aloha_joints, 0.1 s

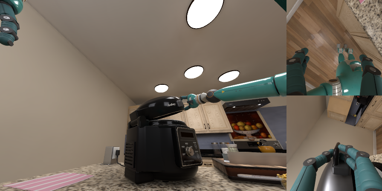R joints -39 109 77 80 -71 5 -24, 634 -552 1329, 98 4 18, 18 -33 -93, 4, tips 0 -6 144, 12 18 147, -12 14 145. L joints 163 80 -94 94 -47 115 -35, 384 240 1243, 0 0 -100, 0 -100 0, 126, tips 0 75 145, 12 -74 147, -12 -74 147. Torso joints 410. Camera 162 -31 1052, 79 -38 47, -43 -90 0
[2.849, 1.390, -1.643, 1.646, -0.827, 2.013, -0.617, 1.00, 0.000, 0.075, 0.145, 0.012, -0.074, 0.147, -0.012, -0.074, 0.147, -0.689, 1.901, 1.338, 1.392, -1.236, 0.081, -0.426, 0.03, 0.000, -0.006, 0.144, 0.012, 0.018, 0.147, -0.012, 0.014, 0.145, 0.410]

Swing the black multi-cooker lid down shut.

[2.852, 1.398, -1.642, 1.656, -0.825, 2.013, -0.613, 1.00, 0.000, 0.075, 0.145, 0.012, -0.074, 0.147, -0.012, -0.074, 0.147, -0.717, 1.877, 1.343, 1.418, -1.275, 0.051, -0.341, 0.00, 0.000, 0.006, 0.137, 0.012, -0.006, 0.137, -0.012, 0.010, 0.144, 0.411]
